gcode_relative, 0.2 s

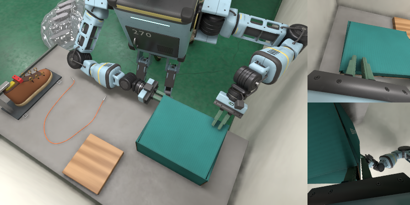R 362 152 964, 21 98 1, -97 21 8, 15. L 443 375 1024, 59 -19 -79, -29 -96 1, 15. Base. Camera 827 208 1747, -48 -12 -87, -29 96 3

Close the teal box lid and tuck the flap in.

T1 G91 G1 X-1.5 Y-6.4 Z0.1
